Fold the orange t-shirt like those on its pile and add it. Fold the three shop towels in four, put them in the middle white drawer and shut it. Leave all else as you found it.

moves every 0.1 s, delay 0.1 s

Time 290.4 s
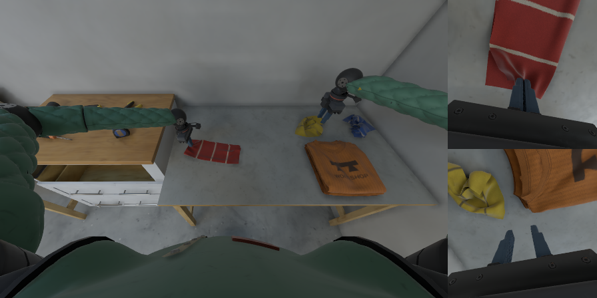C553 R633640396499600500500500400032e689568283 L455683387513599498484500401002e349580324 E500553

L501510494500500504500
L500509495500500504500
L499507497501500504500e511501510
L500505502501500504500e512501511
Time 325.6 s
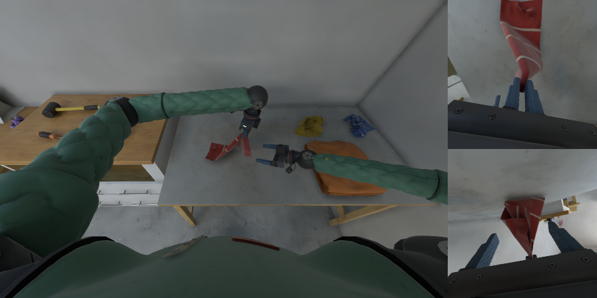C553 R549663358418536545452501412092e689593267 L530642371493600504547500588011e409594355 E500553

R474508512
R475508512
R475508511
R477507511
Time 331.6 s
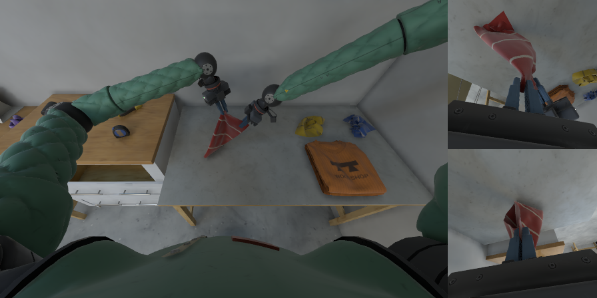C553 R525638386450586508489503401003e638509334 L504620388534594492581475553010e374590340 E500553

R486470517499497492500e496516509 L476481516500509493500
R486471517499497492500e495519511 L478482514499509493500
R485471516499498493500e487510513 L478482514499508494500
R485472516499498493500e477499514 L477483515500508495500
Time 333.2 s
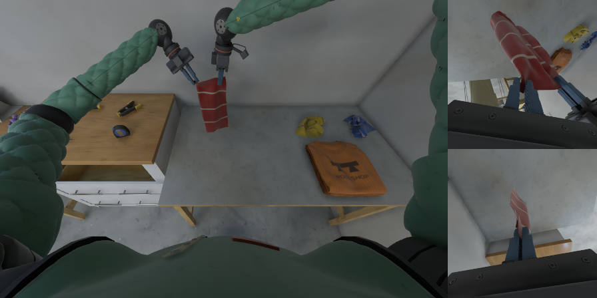C554 R500598410487599500500500400003e607496344 L473597410556578472583447520010e364587332 E500553

hold
hold
hold
hold
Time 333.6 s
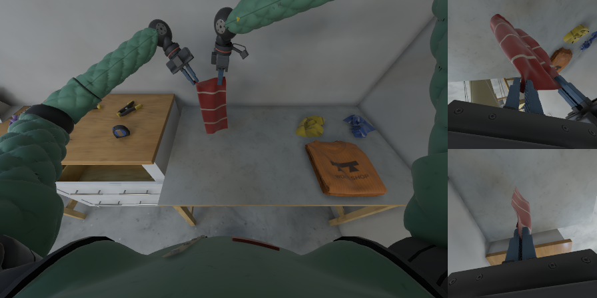C554 R500598410487599500500500400003e606496344 L473597411556578472583447520010e363587332 E500553

hold
hold
hold
hold
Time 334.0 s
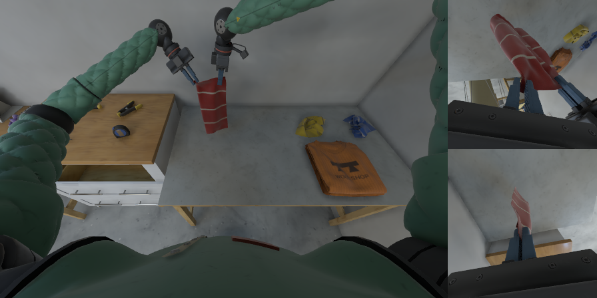C554 R500598410487599500500500400003e607496344 L473597410556578472583447520010e363587332 E500553

hold
hold
hold
hold
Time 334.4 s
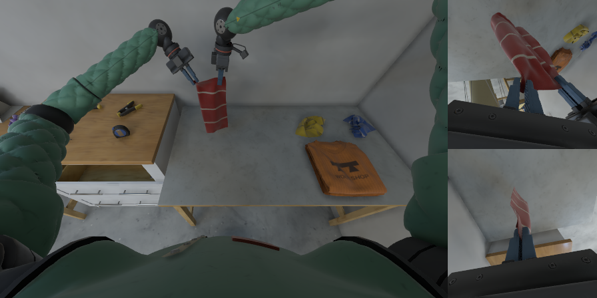C554 R500598410487599500500500400003e606496344 L473597410556578472583447520010e363587332 E500553

hold
hold
hold
hold
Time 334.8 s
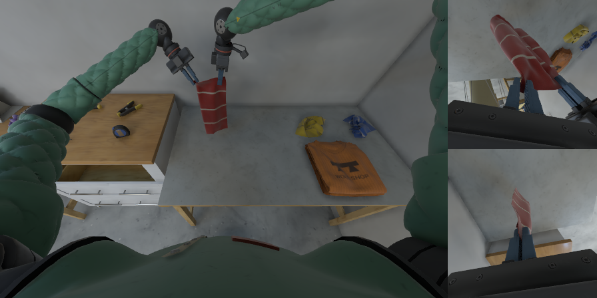C554 R500598410487599500500500400003e607496344 L473597410556578472583447520010e363587332 E500553

hold
hold
hold
hold
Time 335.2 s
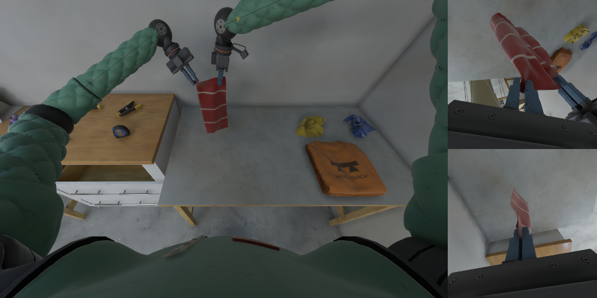C554 R500598410487599500500500400003e607496344 L473597410556578472583447520010e363587332 E500553

hold
R490508508 L488504508502501502500
R478518516 L478508516504500502500
R476524515 L476513515505500501500
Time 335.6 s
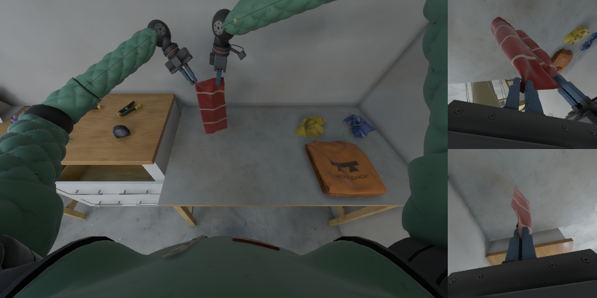C553 R496600413487599500500500400003e604498346 L469598413556579473583447518010e362587332 E500553

R481525509 L483516508506500501500
R491526500502500501500e482519512 L493519499506500501500e496506495
R500526492503500501500 L500522491506500501500
R502527485504500501500 L502527483506500501500
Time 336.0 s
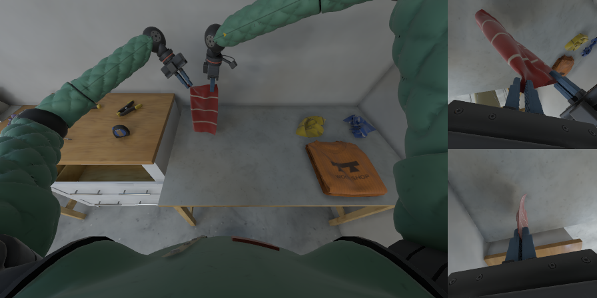C554 R490612415487599501500501400003e596504350 L464606415555581479583446514010e360588327 E500553

R502528481504500500500 L502530479506500500500
R500527480504500500500 L501530478506500500500
R500526480504500500500 L500528478505500500500
R501525478503499500500e500518507 L500525477505500500500
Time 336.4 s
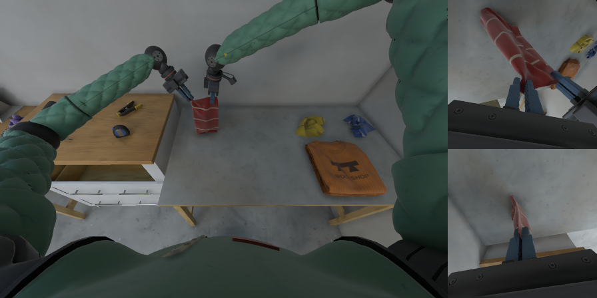C554 R490624409486599507500507400003e594505352 L464620407555583487584446509010e353594320 E500553

R502523476503499500500e505524508 L501524475505500500500
R502522475504500500500e509530509 L502523473505500500500
R502521474504500500500e506527508 L502522472505500500500
R502522473504500500500e502523507 L501522472505500500500
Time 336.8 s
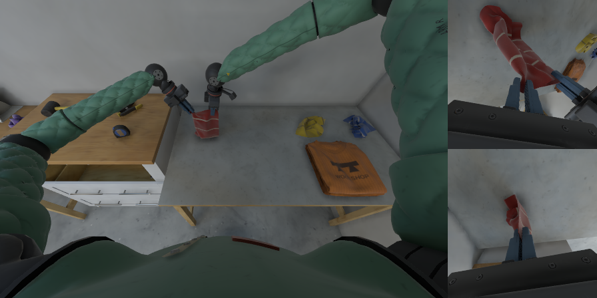C554 R490635399487598512500512401003e598511353 L464631397555583493583445505010e347599311 E500553

R501521474504500500500e504527507 L501522472505500500500
R501521474504500500500e503526507 L500523473506500501500
R501522475504500500500e497518506 L501524473506500501500
R501522476504500500500e497519506 L501523474505500500500
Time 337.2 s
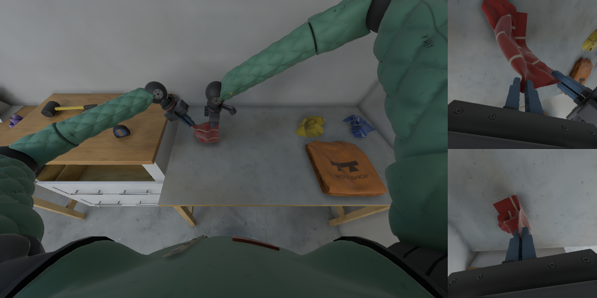C553 R490645388487598518500518402003e600519355 L464642386555584501584445500010e341602302 E500553

R501522475504500500500e505534507 L501522474505500500500
R502522475504500500500e504536507 L501523474506500500500
R502522476504500501500e497527506 L502523474506500500500
R501522475504500501500 L501523473505500500500
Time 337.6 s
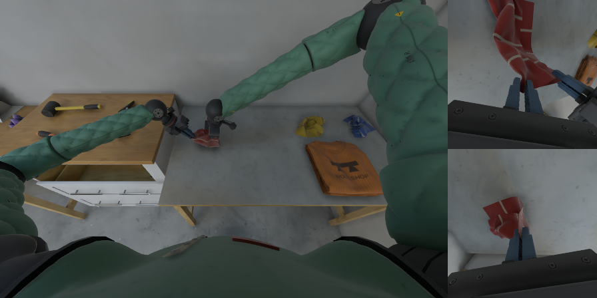C553 R490655378487596523500524403003e601528358 L464652375555583508583445495010e336604293 E500553

R501520474504500500500 L500522472505500500500
R501520474504500500500 L500522472506500501500
R501520473505500500500e492523505 L501522472506500501500
R502520474505500500500e491522505 L501522471505500500500
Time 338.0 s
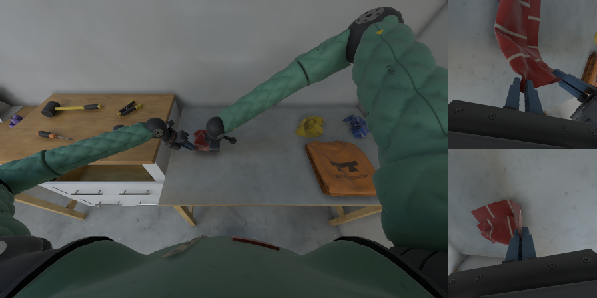C553 R490665367486595529500529404003e600537360 L465663363555582515584446491010e332606284 E500553

R502520473504500500500 L501521471505500500500
R501519472504500500500 L501520471506500500500
R502516471505500500500 L501518470505500500500
R501512470504500500500e490521503 L500514467505500500500
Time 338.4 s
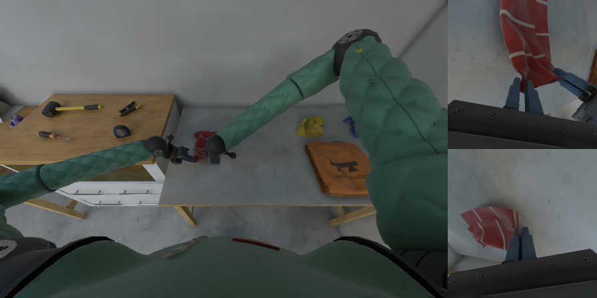C553 R490674356486593535500536407003e597548362 L465673352555581522583446486010e329609275 E500553

R501508471503500500500e489517503 L501510468505500501500e494500485
R501504482 L501505480
L501501493
R502499500
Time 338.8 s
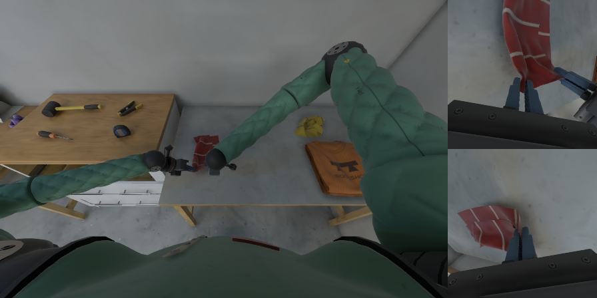C553 R490677347486591539500539408003e594555363 L465676342555579526584448484010e327608268 E500553

L501499500500500500500
hold
hold
R501507493501500500500 L500508493
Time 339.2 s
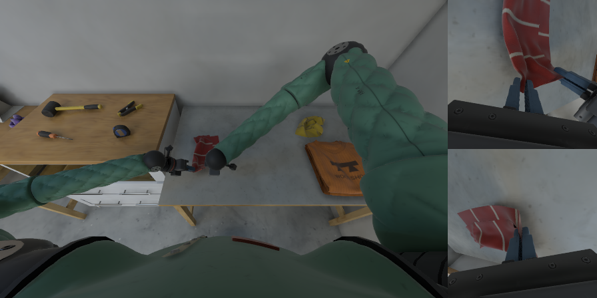C553 R490677347486591538500539408003e594555362 L465676342555579526583447484010e327608267 E500553

R502515489502500500500 L500517489
R502517489502500500500 L500519489
R502514491502500500500e494514501 L500516490
R502511492502500500500 L499514492
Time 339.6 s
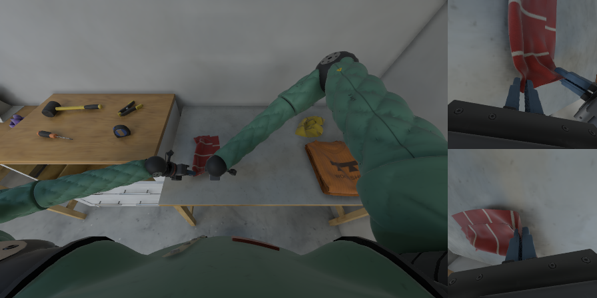C553 R491683343487591540500540409003e593561363 L465683338556579526583447484010e327611266 E500553

R502507494 L499511494500500501515
R502503496501500500500 L499506497
L499503499
L499502499
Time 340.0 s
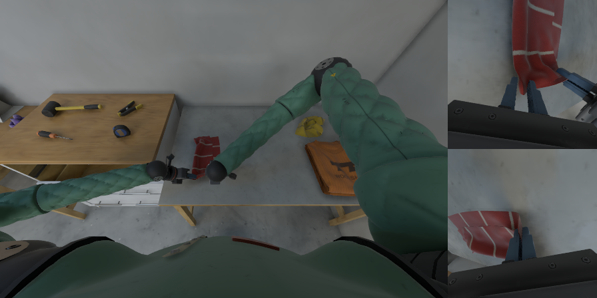C553 R491686341486590542501542409003e592565363 L465687337555579526583447484025e328612264 E500553

L500500499500500501507
L495494499497500502500
L489487499495499503503
L481477499493499504500
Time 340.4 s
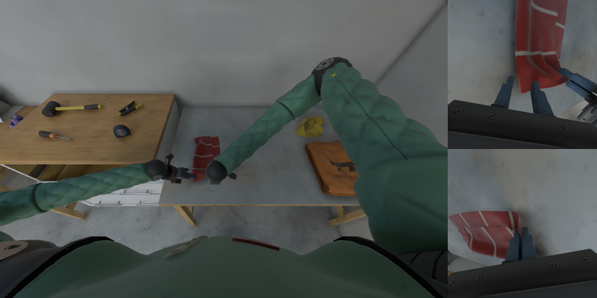C553 R491686341486590542501542409003e592565363 L463686337553581524584449485035e327611264 E500553

L476469499492499505500
L481469501492499506500
L492474504492500507500
L500478514493500508500
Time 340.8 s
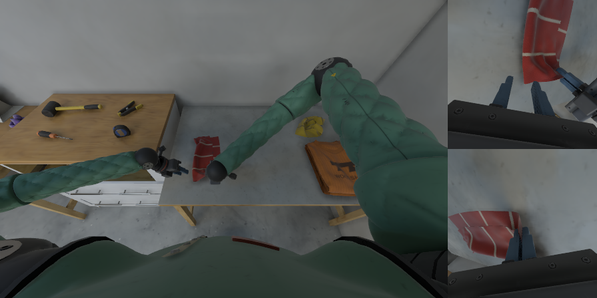C553 R491686341487590542501542409003e592565363 L454675337547587515589454493035e323601265 E500553

R501499500 L503481524494500508500
L504482534493500508500e518508540
L504482540493500508500e521507544
L505483546494500508500e525508547
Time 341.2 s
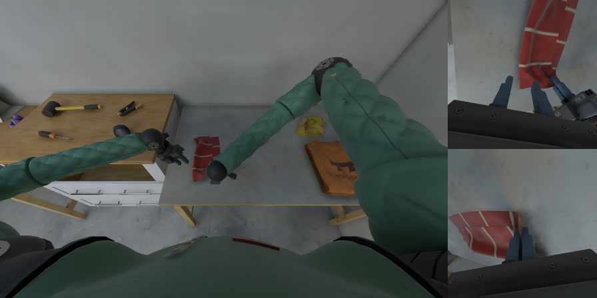C553 R491686342486590541501542409003e592565363 L455667349536593506593464497035e328603277 E500553

L506485547494500508500
L507487548494500508500
L507489548494500508500
L507493544494500508500
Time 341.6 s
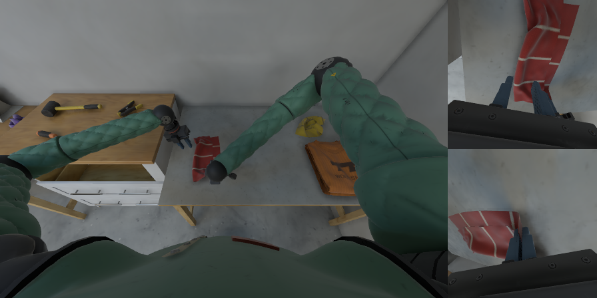C553 R491686341486590542501542409003e592565362 L457661370525597496597475500035e339605296 E500553

L508496540494500508500
L510500537495501507500
L513504535495501506500e536502537
L516508533495500506500
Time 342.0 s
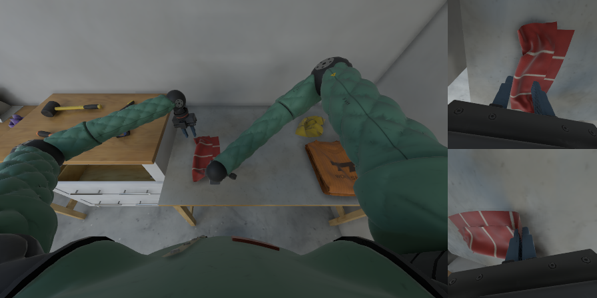C553 R491686341486590541501542409003e591565362 L460661387515598487599485500035e352607313 E500553

L518510533495500506500
L520514531496501506500
L522517532496501506500
L524520532495500506500
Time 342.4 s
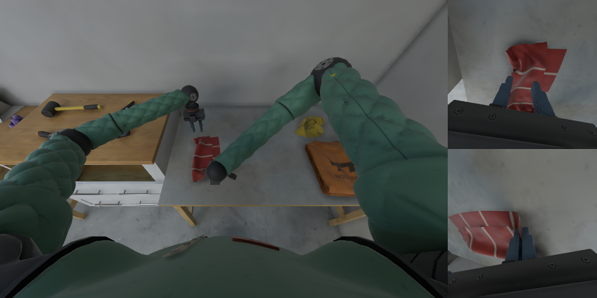C553 R490686341486590542501542409003e591565362 L468667402507598479600493500035e368608327 E500553

L523521529496500505500
L515512517498500503500
L504503504
hold
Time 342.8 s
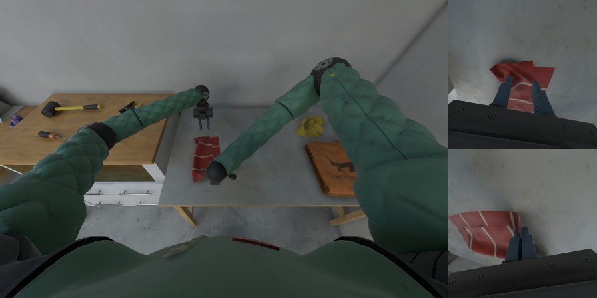C554 R490686340486590541500542409003e590565361 L475674412501596473600499501035e384610336 E500553

hold
hold
hold
R503500500 L503499500
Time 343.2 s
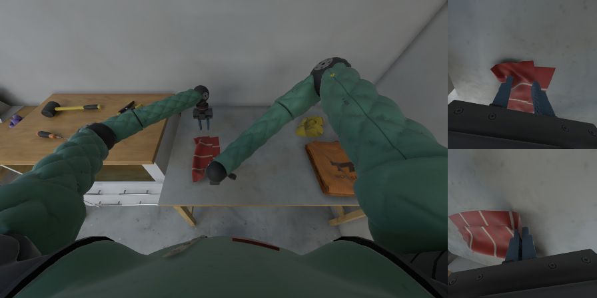C553 R490686340486590542501542409003e590565362 L475674412501596474600499501035e385611337 E500553

R504500499 L503499500
hold
hold
L501498498
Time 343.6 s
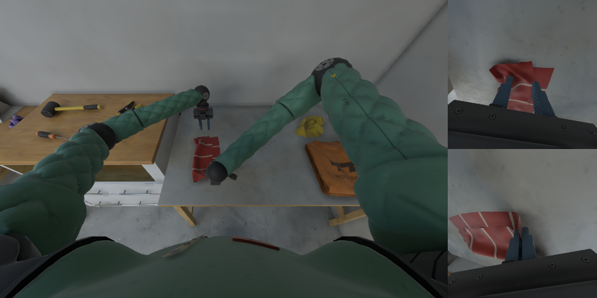C554 R491686340486590541501542409003e591566362 L475674412501596474600499501035e385611337 E500553

hold
L501501499500500500497
L502512495e508505502
L504524491500500500505e509510500
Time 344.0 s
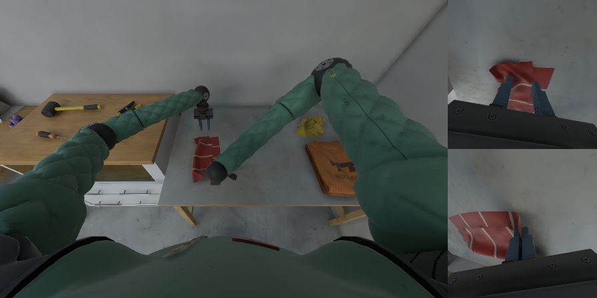C554 R491686340486590542501542409003e591566362 L475675412501596474600499501035e385611337 E500553

L503527491
L503524493
L502520495
L502515497
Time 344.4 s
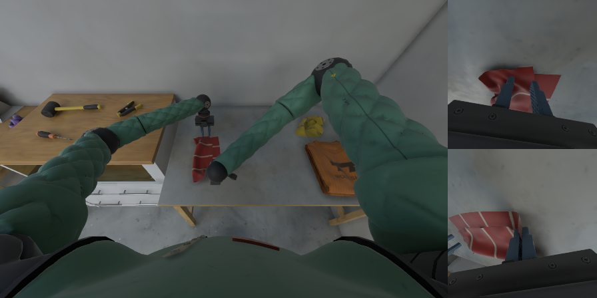C554 R491686340486590542501542409003e591566362 L476687409501596473600499501030e386615335 E500553

L501511498
L501508498500500501503
L501504498500500501497
hold
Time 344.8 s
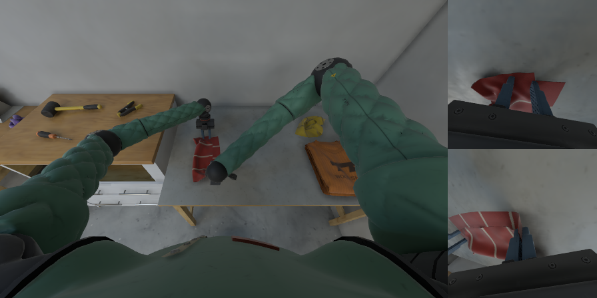C554 R491686340486590542501542409003e591566362 L476691408501596473600500501033e387618334 E500553

L500501498500500500495
hold
hold
hold
L501501499500500500495
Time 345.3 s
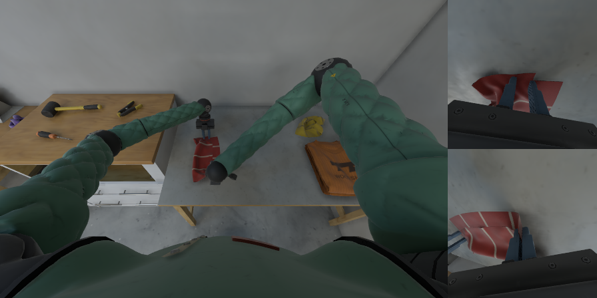C553 R491686341486590542501542409003e591566362 L476691408501596474600499501023e387618334 E500553

hold
hold
hold
L500501498500500500495
hold
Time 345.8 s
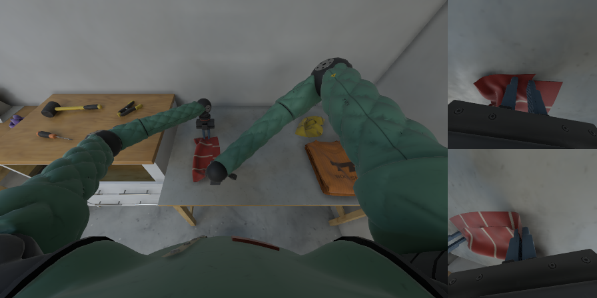C553 R491686341486590542501542409003e591566362 L476691409501596474600499501018e387618335 E500553

hold
hold
L501501498500500500496
hold
hold
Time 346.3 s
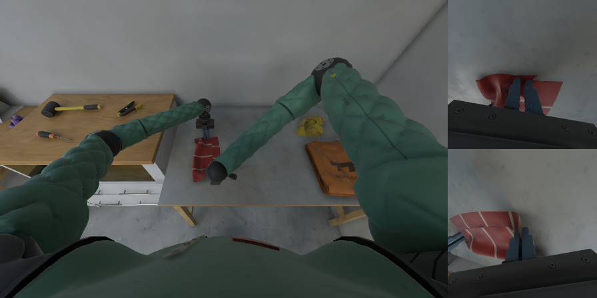C553 R491686341486590542501542409003e591566362 L476691409501597474600499501009e387618334 E500553

hold
L501501498500500500497
hold
L501501498500500500504
hold
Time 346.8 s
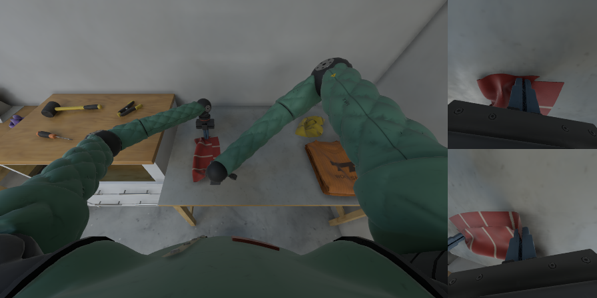C553 R491686341486590542501542409003e591566362 L476692409501597474600499501003e387618334 E500553

L501501498500500500495
hold
hold
hold
hold
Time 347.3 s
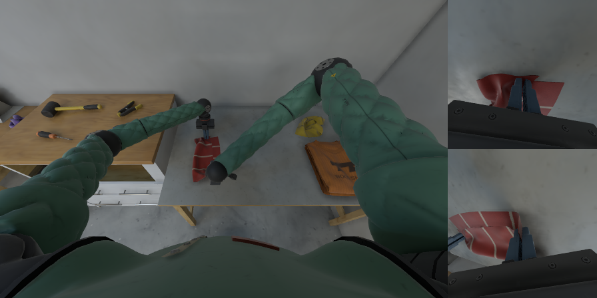C553 R491686341486590542501542409003e591566362 L476692409501597474600499501000e387618334 E500553

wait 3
L501496498500500501514
L502492498500500501527
L505490499500500501500
L508491499500500501529
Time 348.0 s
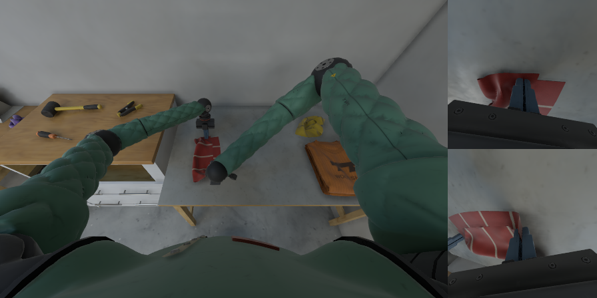C554 R491686340486590541501542409003e591566362 L477690408500597474600500501012e387617334 E500553

L512494498
R501499499 L514497498500500500514
L514498498
L513498499500500500507
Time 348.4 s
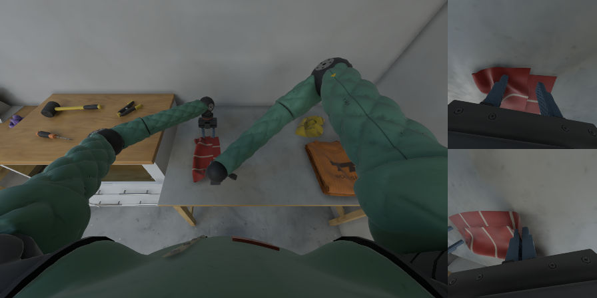C554 R491686340486590542501542409003e591566362 L481688408499597474600501501055e390617336 E500553

L512500499e515500508
L509502499
L504503499
L501505499
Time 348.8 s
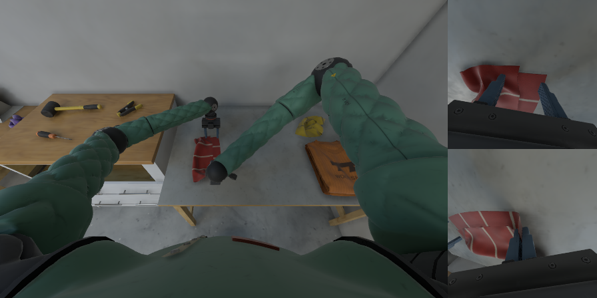C554 R491686340486590542501542409003e591565362 L485689408499597474600501500062e393617338 E500553

L500506499
L501505498500500500493
L503502498
L504502497500500501490
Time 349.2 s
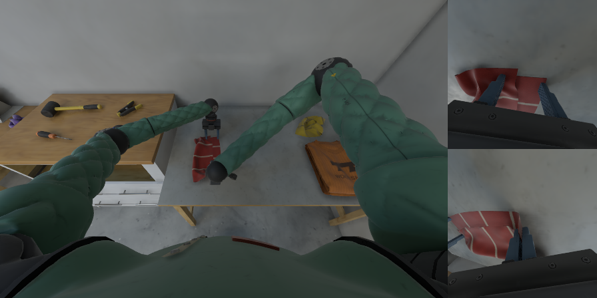C554 R491686340486590542501542409003e591565362 L486691408500597474600501501062e393618337 E500553

L505502497500500501490
L506502497500500500490
L506502498500500500495
L506502498500500501490
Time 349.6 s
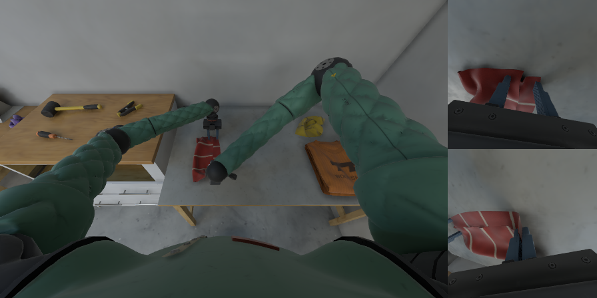C553 R491686341486590542501542409003e591565362 L487691408499597474600501501042e395618338 E500553

L506502498
L505502498500500501493
L505502498
L505502498500500501492
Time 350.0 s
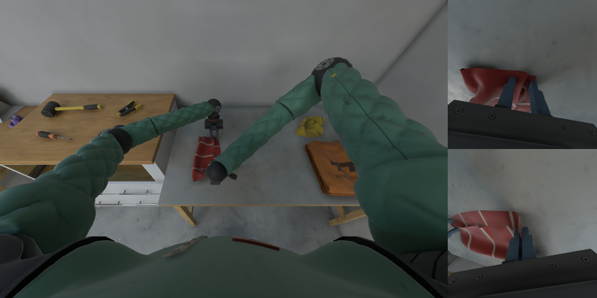C553 R491686341486590542501542409003e591565362 L489691408498597474600502501025e397618339 E500553

L505502498
L505501498
hold
hold
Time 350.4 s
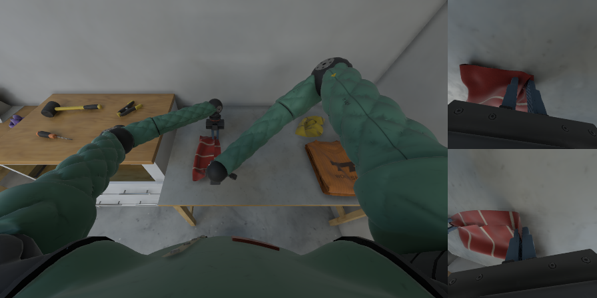C553 R491686341486590542501542409003e591565362 L491691408497597474600503501017e398618339 E500553

hold
L501502498500501501505
hold
L502502498500500500509
